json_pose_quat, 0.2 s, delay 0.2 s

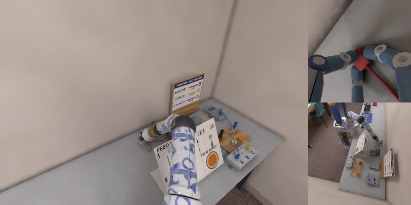R 685 -237 795, 62 16 -77, -74 -20 -64, 16, tips 0 -12 145, 17 5 145, -18 5 145. Base. Head -33 35. Camera 13 102 1622, 69 -45 -57, -55 -83 0
{"arm": {"position": [0.685, -0.237, 0.795], "rotation": [0.266, -0.747, 0.573, -0.209], "gripper": 0.016, "thumb": [0.000, -0.012, 0.145], "index": [0.017, 0.005, 0.145], "middle": [-0.018, 0.005, 0.145]}, "base": [0.000, 0.000, 0.000], "head": [-0.584, 0.604]}

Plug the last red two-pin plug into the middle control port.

{"arm": {"position": [0.686, -0.236, 0.811], "rotation": [0.265, -0.747, 0.573, -0.207], "gripper": 0.000, "thumb": [0.000, -0.006, 0.142], "index": [0.003, 0.002, 0.139], "middle": [-0.005, 0.003, 0.140]}}
